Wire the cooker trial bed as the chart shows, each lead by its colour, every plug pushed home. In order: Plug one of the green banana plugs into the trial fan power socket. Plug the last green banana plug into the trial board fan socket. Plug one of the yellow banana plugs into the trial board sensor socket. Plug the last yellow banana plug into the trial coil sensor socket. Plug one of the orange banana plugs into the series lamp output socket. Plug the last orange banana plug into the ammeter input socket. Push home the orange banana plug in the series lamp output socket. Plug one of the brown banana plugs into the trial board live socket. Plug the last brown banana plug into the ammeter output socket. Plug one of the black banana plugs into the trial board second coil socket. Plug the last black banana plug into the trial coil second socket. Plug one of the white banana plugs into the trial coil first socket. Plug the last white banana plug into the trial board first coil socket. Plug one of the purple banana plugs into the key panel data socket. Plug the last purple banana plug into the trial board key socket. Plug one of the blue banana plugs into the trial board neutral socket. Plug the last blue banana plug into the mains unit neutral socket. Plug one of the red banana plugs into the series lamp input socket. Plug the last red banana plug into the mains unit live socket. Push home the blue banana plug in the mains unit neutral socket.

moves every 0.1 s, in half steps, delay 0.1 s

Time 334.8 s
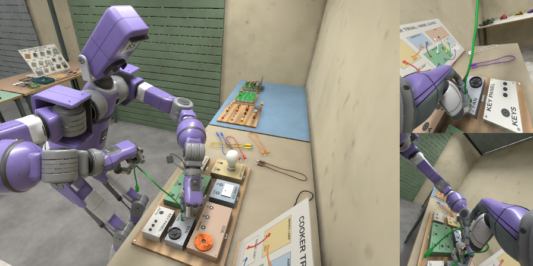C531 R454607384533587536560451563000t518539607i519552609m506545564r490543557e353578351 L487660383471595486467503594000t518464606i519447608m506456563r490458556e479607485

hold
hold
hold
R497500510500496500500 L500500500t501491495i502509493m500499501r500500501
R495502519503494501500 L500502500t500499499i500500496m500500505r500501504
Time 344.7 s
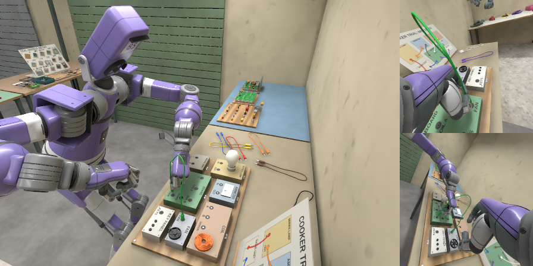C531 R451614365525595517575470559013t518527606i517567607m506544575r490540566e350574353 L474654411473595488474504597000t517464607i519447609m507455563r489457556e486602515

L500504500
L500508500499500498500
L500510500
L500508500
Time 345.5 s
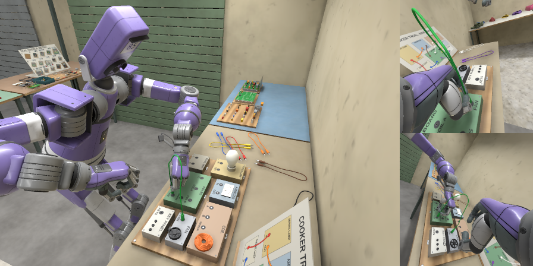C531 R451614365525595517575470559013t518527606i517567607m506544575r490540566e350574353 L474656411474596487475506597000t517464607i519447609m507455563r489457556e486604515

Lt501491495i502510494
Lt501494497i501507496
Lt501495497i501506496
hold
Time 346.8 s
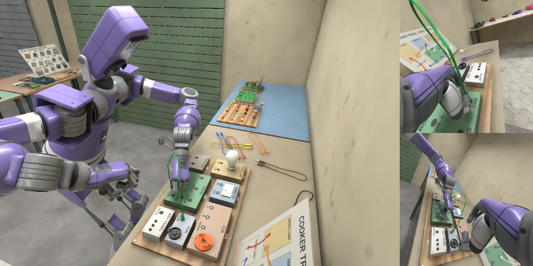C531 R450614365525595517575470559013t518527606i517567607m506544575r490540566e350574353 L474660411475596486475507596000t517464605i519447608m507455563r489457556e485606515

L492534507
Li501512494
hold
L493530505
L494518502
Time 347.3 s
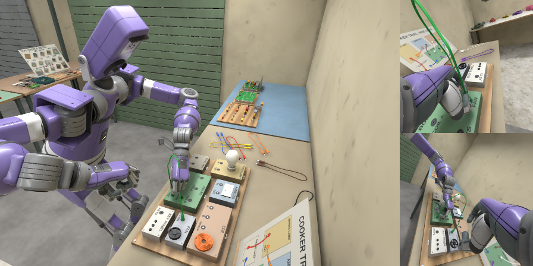C531 R450614365525595517575470559013t518527606i517567607m506544575r490540566e350574353 L475660411475596485474508596000t518464604i520446607m507455563r489457556e485607516

L496508502e501494497
L497498499
L497494499
hold
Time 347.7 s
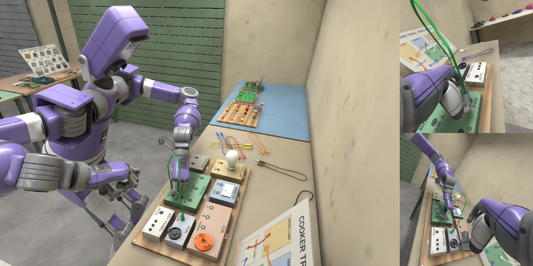C531 R451614365525595517575470559013t518527606i517567607m506544575r490540566e350574353 L475660411475596487474506596000t518463606i520447609m507455563r489457556e485605515

hold
hold
R500500500 E511500
E534500
E558500
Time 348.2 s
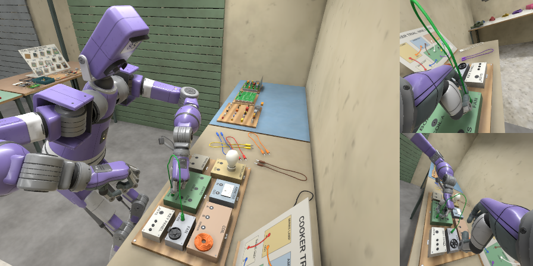C531 R451614365525595517575470559013t518527606i517567607m506544575r490540566e350574353 L474659411474596487475506597000t517463607i520447609m507455563r489457556e485605515

E567500
E553500
hold
hold
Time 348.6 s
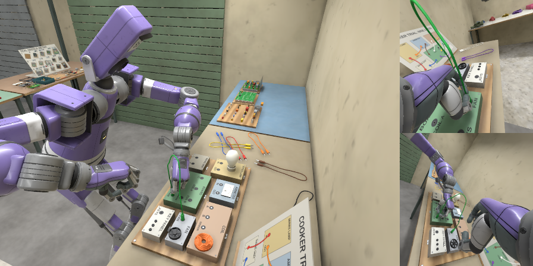C531 R451614365525595517575470559013t518527606i517567607m506544575r490540566e350574353 L474659411474596487475506597000t517463607i520447609m507455563r489457556e485605515

hold
hold
hold
hold
R523500512500500504500 L498502500
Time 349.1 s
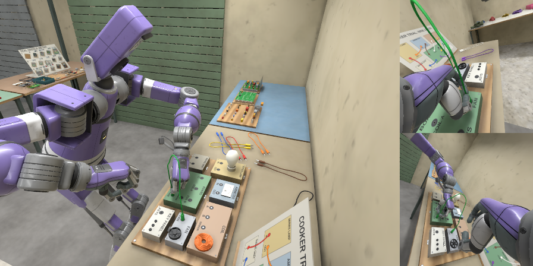C531 R451614365525595517575470559013t518527606i517567607m506544575r490540566e350574353 L474659411474596487475506597000t517463607i520447609m507455563r489457556e485605515

R548500524503500510500 L500504500t501492495i501508493m500501501r501500501
R567502532505500514500 Lt501500498i500498497m500501505r501501505
R582506541505500516500 L502500500t500507500i499489498m500501507r501502508
R589510548505500516500 L514488505t500510502i498486499r500500507
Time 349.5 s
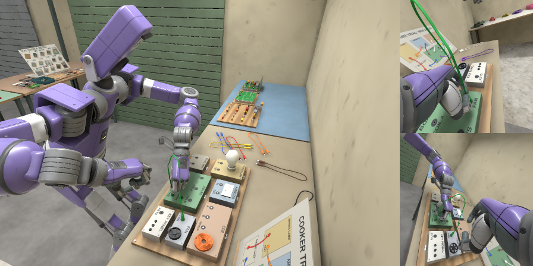C531 R460614369519596519577474558013t518527606i517567607m506544575r490540566e361574348 L474660411474596487475506597000t518463606i520446608m507456564r490457557e485605515

R591512554506500518500 L529476511t499510503i497488501m500500506r500501505
R590514560503502516500 L532476523t500505500i498495501m500500505r500501503
R588516564503502514500 L531480535t500501499
R583518569505500514500 L533480551
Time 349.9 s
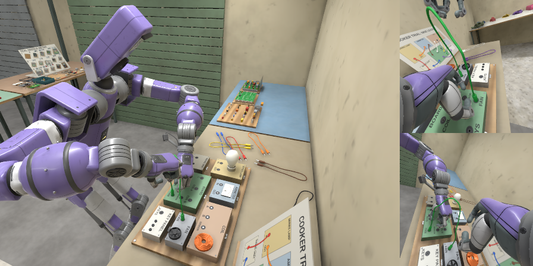C531 R481617382505597523580483557013t518527606i517567607m506544575r490540566e394589340 L480655415474596487475506597014t517474607i517433608m507456573r490459566e486602520

R577522573505500514500 L534480565
R574524580503500514500e609532526 L537478571e492482565
R568522584503500514500 L537476573500502500500e490480563
R560524587503500512500 L539478577501506494500e486482562
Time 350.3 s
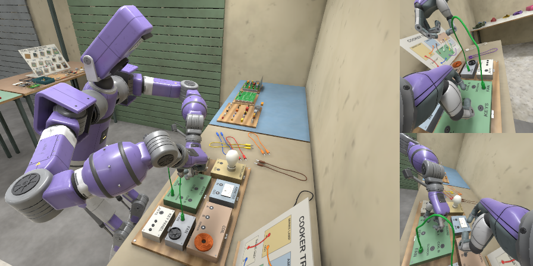C531 R498622399494596526582490557013t518527606i517567607m506544575r490540566e419597346 L488651429475596487475507597014t517473606i517433608m507456574r490460566e484599534

R553526592503500512500 L543480580505510486500
R545524592503500512500 L546484584507512483500
R539524593503500510500 L550488590505512484500
R530522586503500508500 L553492592505510484500
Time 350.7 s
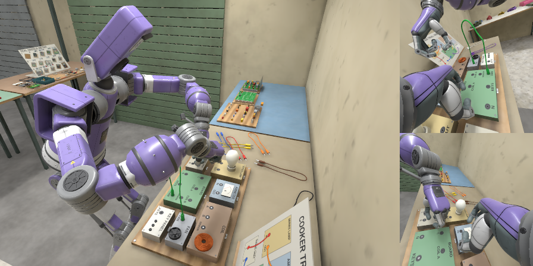C531 R509627419484595528582497557013t518527606i517567607m506544575r490540566e437602356 L498647447484598491483506598014t517473606i517433608m507456574r490460566e479596547

R521518574503502506500 L550496590505510486500e474490549
R513514559503502506500 L553500592505510486500e474490545
R510510541502500504500 L552504590505510488500
R506506524 L554508591505508488500
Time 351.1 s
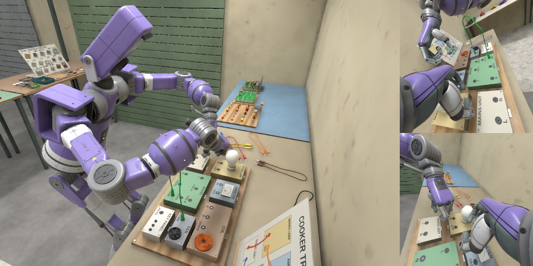C531 R513631434479593530583500556013t518527606i517567607m506544575r490540566e445603364 L510646467494600494490505599014t517473606i517433608m507456574r490460566e473595557

L555510591503508488500
R500500500 L552514590503508488500
L552518588505508489500e486500517
L554522591505508489500e489500513
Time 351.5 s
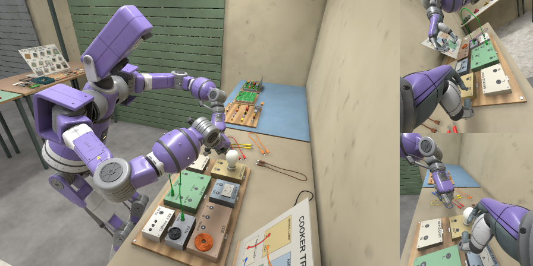C531 R514631436479593530583500556013t518527606i517567607m506544575r490540566e445604364 L521648484502600496496504600014t517473606i517433608m507456574r490460566e470596562

L552524590503508488500e493506509
L550532586503506488500
L547538580503506490500
L533550557503506494500
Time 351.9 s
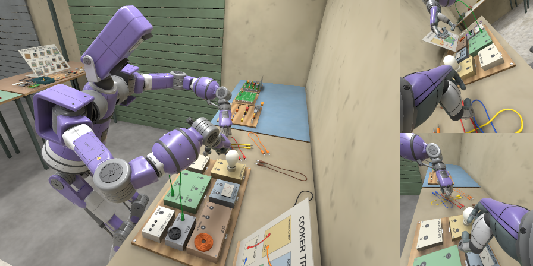C531 R514631436479593531583500556013t518527606i517567607m506544575r490540566e445604364 L534655506511599498502502600014t517473606i517433608m507456574r490460566e468599564

L519558532504504496500
L509556513
L502544502
L500526500
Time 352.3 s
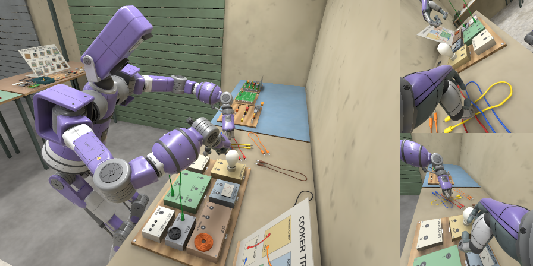C531 R514631436479593531583500556013t518527606i517567607m506544575r490540566e445604364 L538665512513599499505500600014t517473606i517433608m507456574r490460566e469603561

hold
hold
hold
L500516500
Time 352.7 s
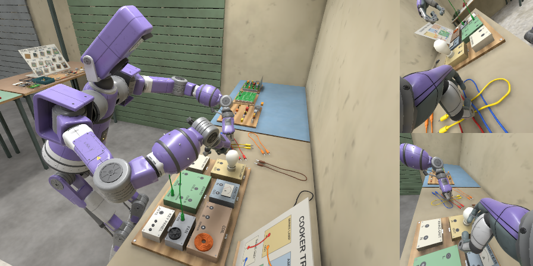C531 R514631436479593531583500556013t518527606i517567607m506544575r490540566e445604364 L538668512513599499505500600014t517473606i517433608m507456574r490460566e469604561

L500532500
L500534500e501512492
L500530500e501506494
L500524500
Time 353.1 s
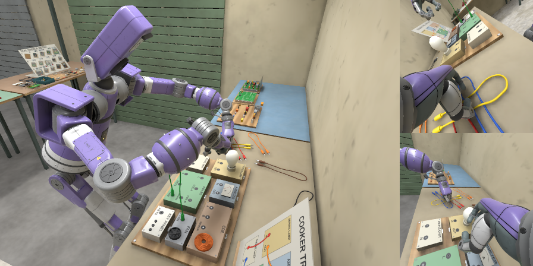C531 R514631436479593531583500556013t518527606i517567607m506544575r490540566e445604364 L538674513514599499505500600014t517473606i517433608m507456574r490460566e469607559

L500518500
L500510500
hold
hold
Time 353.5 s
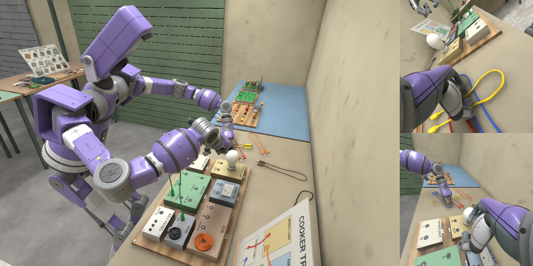C531 R514631436479593531583500556013t518527606i517567607m506544575r490540566e445604364 L538677513514599499505500600014t517473606i517433608m507456574r490460566e470608558

hold
Lt500498501i500502500
Lt500495501i501505500
Lt500495500i501505500
Lt500499500i501505500
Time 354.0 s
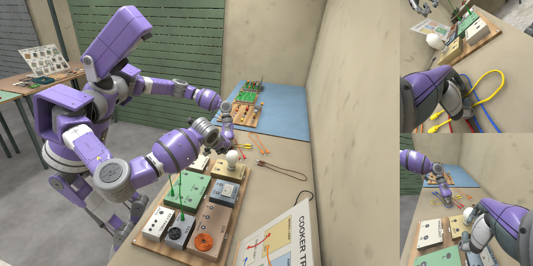C531 R514631436479593531583500556013t518527606i517567607m506544575r490540566e445604364 L538677513514599500505500600011t517471607i518436608m507456574r490460566e470608558

Lt500502500i500505500
L500506498i500505500
Li500505500
Li500505500
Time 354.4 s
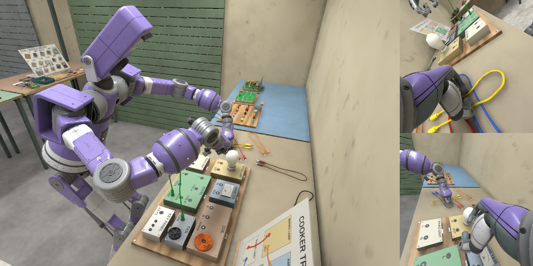C531 R514631436479593531583500556013t518527606i517567607m506544575r490540566e445604364 L538677512514599500505500600009t517472606i518442608m507456574r490460566e470608558

Li501505500
Li501505499
Li501505499
Li500505499
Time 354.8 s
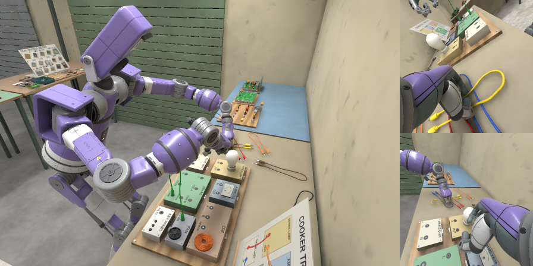C531 R514631436479593531583500556013t518527606i517567607m506544575r490540566e445604364 L538677512514599500505500600006t517472606i519448608m507456574r490460566e470608558

Li500504499
Lt500497500i500502499
Lt500499500i500502499
Lt500497500
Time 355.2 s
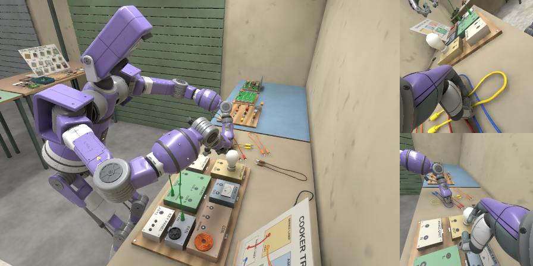C531 R514631436479593531583500556013t518527606i517567607m506544575r490540566e445604364 L538677513514599500505500600002t517471606i520451607m507456574r490460566e470608558

Lt501497500i501504498m500500499r500500499
Lt500500501i500501500m499500500r499500500
Lt501497499i501504498m500500499r500500499
Lt501493498i501506496m500500497r500500497
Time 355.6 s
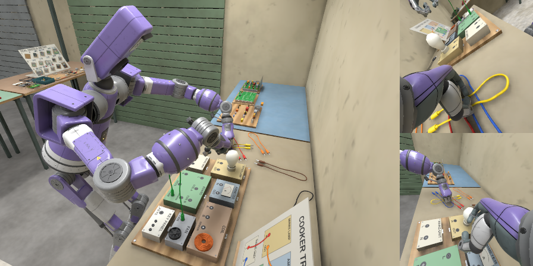C531 R514631436479593531583500556013t518527606i517567607m506544575r490540566e445604364 L538677513514599500505500600000t517469606i520453607m506456574r490460566e470608558

Lt501490496i501508494
L500496498i501507494m500500497r500500497
L500488498t501492496m500500497r500500497
L500480500t501492495m500500497
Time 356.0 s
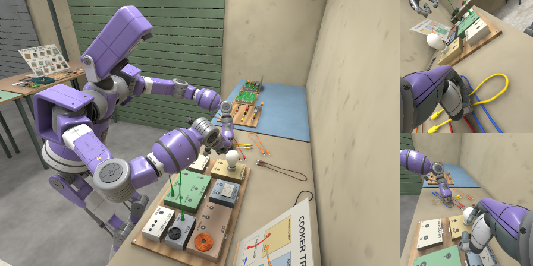C531 R514631436479593531583500556013t518527606i517567607m506544575r490540566e445604364 L538676513514599500505500600000t518466606i520453607m506456570r490460562e470608558

L500476500t501492495m500500497r500500497
L500476500m500500497r500499497
L500476500m500500497
L500484500m500500497r500499498
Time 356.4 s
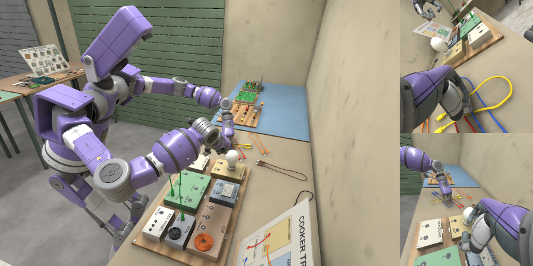C531 R514631436479593531583500556013t518527606i517567607m506544575r490540566e445604364 L538671512514599499505500600000t518465606i520452607m507456566r490459558e469606560

Lm500500497r500499498
Lm500499498
Lr500499499
hold
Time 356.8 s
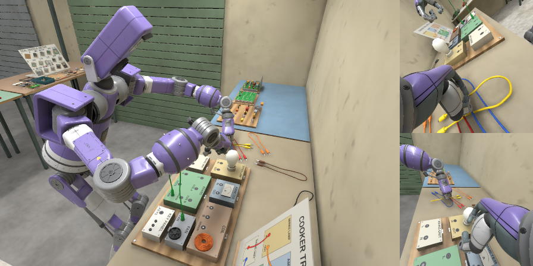C531 R514631436479593531583500556013t518527606i517567607m506544575r490540566e445604364 L538670512514599499505500600000t518465606i520452607m507455563r490458556e469605560

hold
L500498500
L500484500
L500470500
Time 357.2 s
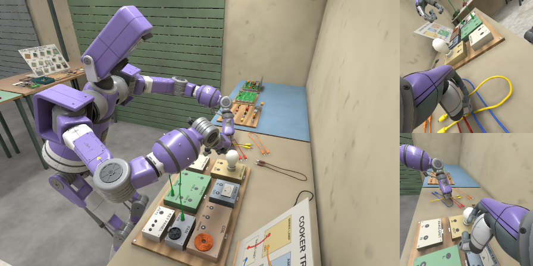C531 R514631436479593531583500556013t518527606i517567607m506544575r490540566e445604364 L538670512513599499505500600000t518465606i520452607m507455563r490457556e469605560

L500454500498500500500
L500446502
L500440502e499472510
L500438500e497466510
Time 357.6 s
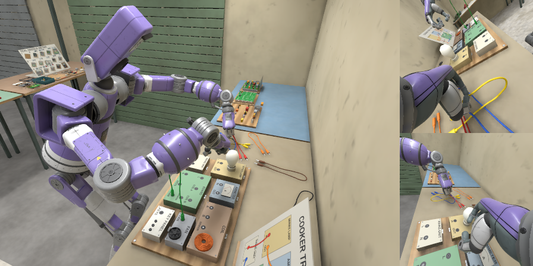C531 R514631436479593531583500556013t518527606i517567607m506544575r490540566e445604364 L538659513514599498505501600000t517465606i520452607m507455563r490457556e469602562

L500436498
L500440500498500502500
L500440500
L500438502t501492495
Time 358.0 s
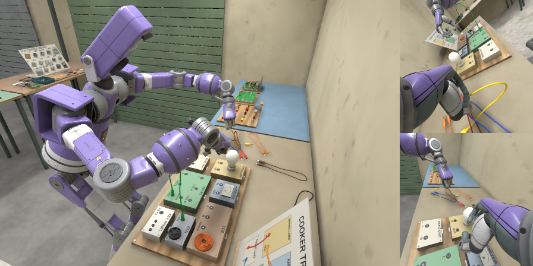C531 R514631436479593531583500556013t518527606i517567607m506544575r490540566e445604364 L538644512513599498505502600000t517465606i520452607m507455563r490457556e468594564

L500438500
L500438500498500500500
L500434500
L500432500498502502500
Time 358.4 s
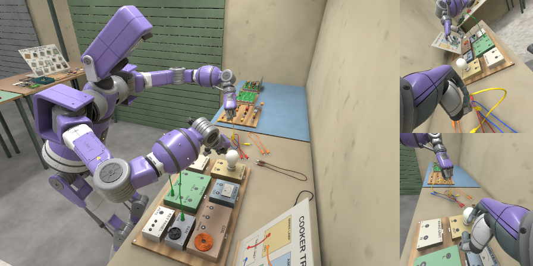C531 R514631436479593531583500556013t518527606i517567607m506544575r490540566e445604364 L538632513513599497505502600000t517465606i520452607m507455563r490457556e469591564

L500432500e505468493
L502430500498500502500
L500428500
L500430500
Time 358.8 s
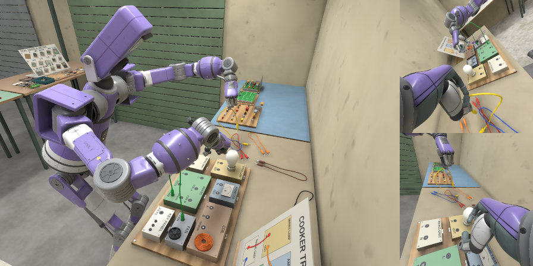C531 R514631436479593531583500556013t518527606i517567607m506544575r490540566e445604364 L538617513512599496505504600000t517465606i520452607m507455563r490457556e470585563

L500428500498500500500
L500430500
L500428500498500502500
Re500500500 L500428500e510460479
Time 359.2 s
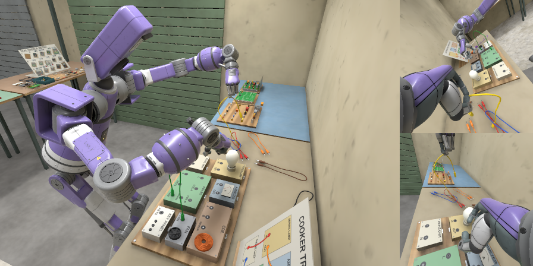C531 R514631436479593531583500556013t518527606i517567607m506544575r490540566e445604364 L538601513511599495505505600000t517465606i520452607m507455563r490457556e472579560

L500430500
L500430500498502500500
L502434500
L502442500
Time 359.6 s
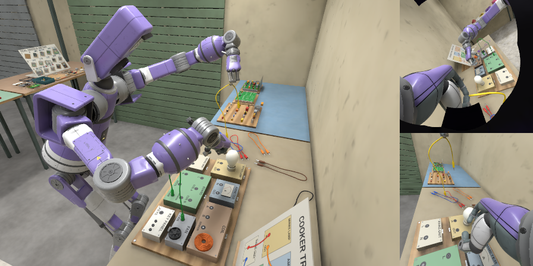C531 R514631436479593531583500556013t518527606i517567607m506544575r490540566e445604364 L538586513510599493506507600000t517465606i520452607m507455563r490457556e474571555

L500454500500500502500
L500468500
L500482500
hold
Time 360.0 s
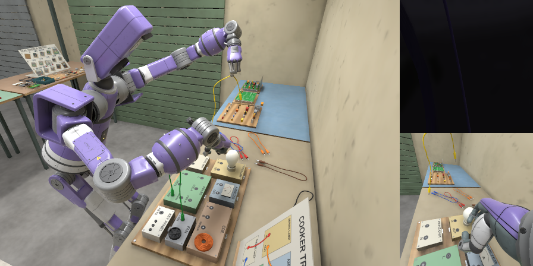C531 R514631436479593531583500556013t518527606i517567607m506544575r490540566e445604364 L538576513509599493506507600000t517465606i520452607m507455563r490457556e476565549

hold
hold
hold
hold
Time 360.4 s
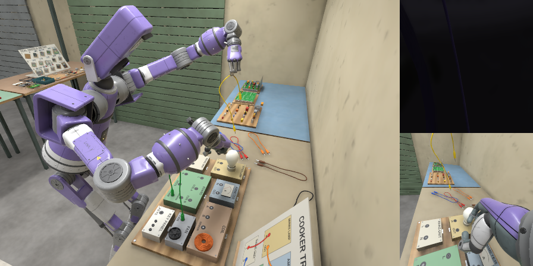C531 R514631436479593531583500556013t518527606i517567607m506544575r490540566e445604364 L538576513509599493506507600000t517465606i520452607m507455563r490457556e476564549

hold
hold
hold
hold
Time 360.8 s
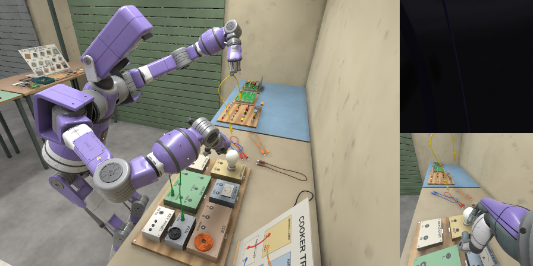C531 R514631436479593531583500556013t518527606i517567607m506544575r490540566e445604364 L538576513509599493506507600000t517465606i520452607m507455563r490457556e476565549

hold
hold
hold
L497498494
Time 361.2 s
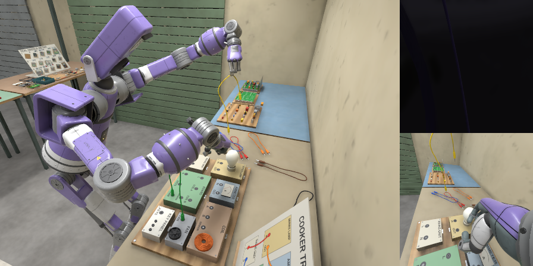C531 R514631436479593531583500556013t518527606i517567607m506544575r490540566e445604364 L538576513509599493506507600000t517465606i520452607m507455563r490457556e476565549

L495498486498500500500
L492496479
L487496471498500500500
L484494461498500500500e499496506
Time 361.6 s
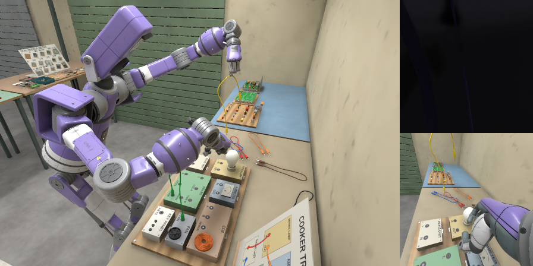C531 R514631436479593531583500556013t518527606i517567607m506544575r490540566e445604364 L536576508509599492506508600000t517465606i520452607m507455563r490457556e475565550

L482492453496500502500
L477488442496500502500
L474488434496502502500
L469484424494502503500
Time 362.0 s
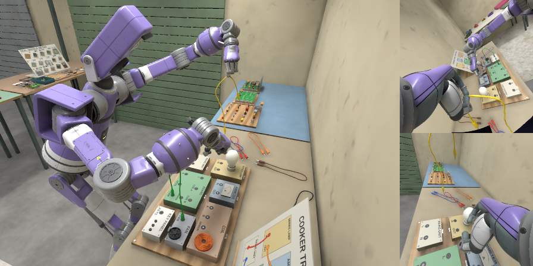C531 R514631436479593531583500556013t518527606i517567607m506544575r490540566e445604364 L532574498508599490506509599000t517465606i520452607m507455563r490457556e475565551

L467484419492500505500
L466484415492500505500e505492486
L466484413494502505500
L466482413494502503500
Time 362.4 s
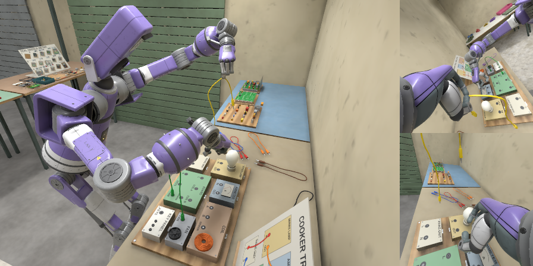C531 R514631436479593531583500556013t518527606i517567607m506544575r490540566e445604364 L525570480505599486506514599000t517465606i520452607m507455563r490457556e476565548

L466480411492502503500
L469484419492500505500
L473486428492500505500e509490471
L476486436494502503500e506488473
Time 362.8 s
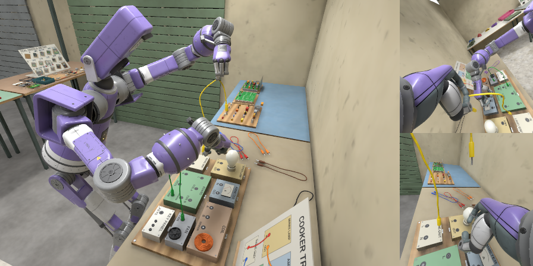C531 R514631436479593531583500556013t518527606i517567607m506544575r490540566e445604364 L517567462502598481506518598000t517465606i520452607m507455563r490457556e479563541

R500500500 L479486444496502502500e504488474
L484492455496500502500
L487492463
L489494473496500500500
